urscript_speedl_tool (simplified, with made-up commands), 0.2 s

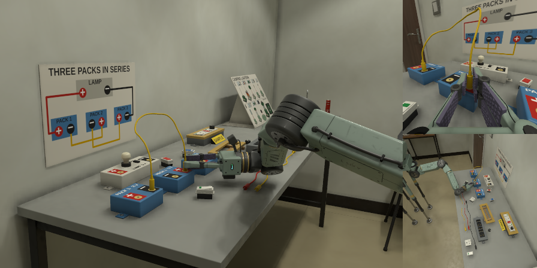R -28 323 1074, -100 2 -7, -7 -2 100, 12. Base. Camera 388, 0 21 98, 100 -2 0

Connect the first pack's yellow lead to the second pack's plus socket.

speedl(in_tool([0.005, 0.000, 0.000, 0.01, 0.00, 0.01]), a=5)
rq_move(202)
set_base([0.000, 0.000, 0.00])
